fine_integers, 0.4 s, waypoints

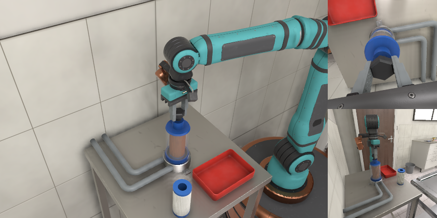R 606 -155 241, 1 0 -100, 100 5 1, 35. Camera 1077 467 928, -42 -63 -65, -83 56 0
60616,-15548,24094,21642,22699,69,3534

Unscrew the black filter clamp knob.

60624,-15568,24272,7689,30454,110,0
